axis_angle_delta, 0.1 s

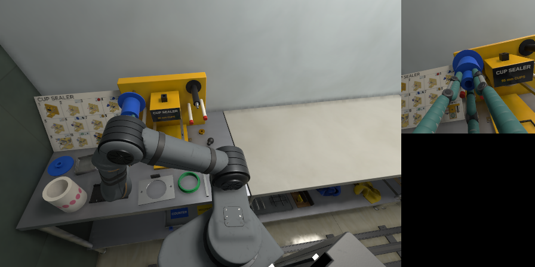R 621 114 285, 92 -39 0, -34 -79 51, 30. Base. Head -31 48. Camera 7 129 806, 57 -34 -75, -51 -86 0

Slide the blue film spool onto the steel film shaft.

position: 2.9 -1.2 0.0; rotation: 0.62 -0.78 0.02 0.1; gripper: 0.0
base: 0.0 0.0 0.0
